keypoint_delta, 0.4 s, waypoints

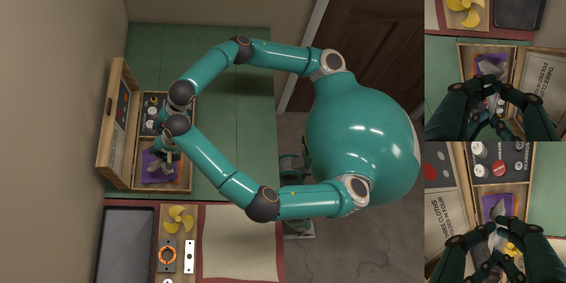R -102 1164 592, -23 97 -5, 97 23 -2, 0, tips 0 -8 142, 12 8 144, -12 9 144. L -109 1164 509, -23 97 6, -97 -23 2, 0, tips 0 4 141, 12 -7 143, -12 -6 144. Base. Camera 2126, 4 90 44, 100 -4 0

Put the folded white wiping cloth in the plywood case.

R429540504454479501451487501t500523485i500481491m500480490 L428538504454480502451488502t500478486i500519491m500520489
